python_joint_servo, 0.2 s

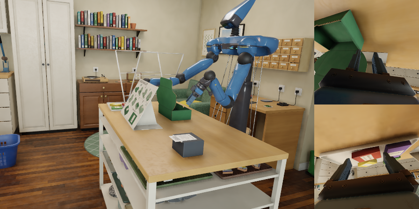R joints 3 51 39 0 -50 0, 847 -261 873, 65 -4 -76, 6 100 0, 94. L joints 20 25 111 29 -112 -26, 591 290 980, 45 -32 -83, 43 90 -11, 36. Torso joints 613. Base. Camera 1389 1654 1309, -38 -90 -22, -93 38 5
right.servo_j([0.059, 0.890, 0.687, 0.000, -0.866, 0.006])
right.gripper.move(0.094)
left.servo_j([0.340, 0.437, 1.932, 0.509, -1.956, -0.462])
left.gripper.move(0.036)
torso.move(0.613)
base.move(0.000, 0.000, 0.000)

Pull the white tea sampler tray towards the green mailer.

right.servo_j([0.059, 0.895, 0.661, -0.001, -0.844, 0.007])
